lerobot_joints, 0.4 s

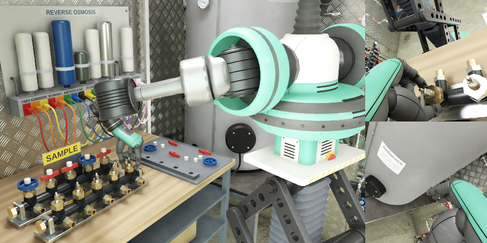R joints 66 118 -15 137 106 -94 58, 266 -356 486, -1 0 -100, 88 -48 -1, 96, tips 15 -12 123, 21 106 124, 4 106 125, -13 107 122, -28 104 102. L joints 72 48 -88 68 113 -93 -126, 438 283 83, 0 0 -100, 79 62 0, 13, tips 21 -26 125, 15 -64 125, 6 -45 63, -10 -43 56, -22 -42 51. Torso joints 335. Base. Camera -505 753 597, 77 -56 -32, -58 -81 1
{"right_j1.pos": 65.9, "right_j2.pos": 118.2, "right_j3.pos": -15.2, "right_j4.pos": 137.0, "right_j5.pos": 105.9, "right_j6.pos": -93.7, "right_j7.pos": 58.0, "right_grip.pos": 100, "right_thumb_x.pos": 15.0, "right_thumb_y.pos": -12.0, "right_thumb_z.pos": 123.1, "right_index_x.pos": 21.1, "right_index_y.pos": 105.7, "right_index_z.pos": 124.2, "right_middle_x.pos": 4.0, "right_middle_y.pos": 106.3, "right_middle_z.pos": 125.3, "right_ring_x.pos": -12.5, "right_ring_y.pos": 106.7, "right_ring_z.pos": 121.6, "right_little_x.pos": -28.2, "right_little_y.pos": 104.4, "right_little_z.pos": 102.2, "left_j1.pos": 72.0, "left_j2.pos": 47.9, "left_j3.pos": -88.5, "left_j4.pos": 67.6, "left_j5.pos": 113.2, "left_j6.pos": -92.9, "left_j7.pos": -125.5, "left_grip.pos": 14, "left_thumb_x.pos": 21.2, "left_thumb_y.pos": -26.1, "left_thumb_z.pos": 124.6, "left_index_x.pos": 15.1, "left_index_y.pos": -64.0, "left_index_z.pos": 125.3, "left_middle_x.pos": 6.3, "left_middle_y.pos": -44.6, "left_middle_z.pos": 63.0, "left_ring_x.pos": -10.1, "left_ring_y.pos": -43.1, "left_ring_z.pos": 55.8, "left_little_x.pos": -21.8, "left_little_y.pos": -41.6, "left_little_z.pos": 51.2, "t1.pos": 335.4, "forward.pos": 0.0, "left.pos": 0.0, "turn_left.pos": 0.0}

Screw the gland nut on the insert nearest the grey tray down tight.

{"right_j1.pos": 65.9, "right_j2.pos": 118.1, "right_j3.pos": -15.2, "right_j4.pos": 137.0, "right_j5.pos": 105.9, "right_j6.pos": -93.7, "right_j7.pos": 58.0, "right_grip.pos": 100, "right_thumb_x.pos": 14.9, "right_thumb_y.pos": -12.0, "right_thumb_z.pos": 123.1, "right_index_x.pos": 21.1, "right_index_y.pos": 105.6, "right_index_z.pos": 124.2, "right_middle_x.pos": 3.9, "right_middle_y.pos": 106.3, "right_middle_z.pos": 125.3, "right_ring_x.pos": -12.6, "right_ring_y.pos": 106.7, "right_ring_z.pos": 121.6, "right_little_x.pos": -28.2, "right_little_y.pos": 104.3, "right_little_z.pos": 102.2, "left_j1.pos": 71.9, "left_j2.pos": 48.3, "left_j3.pos": -88.6, "left_j4.pos": 68.0, "left_j5.pos": 113.1, "left_j6.pos": -93.0, "left_j7.pos": -125.9, "left_grip.pos": 18, "left_thumb_x.pos": 21.6, "left_thumb_y.pos": -22.9, "left_thumb_z.pos": 124.7, "left_index_x.pos": 14.8, "left_index_y.pos": -67.2, "left_index_z.pos": 125.5, "left_middle_x.pos": 6.2, "left_middle_y.pos": -44.1, "left_middle_z.pos": 63.5, "left_ring_x.pos": -10.4, "left_ring_y.pos": -42.6, "left_ring_z.pos": 56.0, "left_little_x.pos": -21.3, "left_little_y.pos": -41.5, "left_little_z.pos": 51.5, "t1.pos": 335.4, "forward.pos": 0.0, "left.pos": 0.0, "turn_left.pos": 0.0}
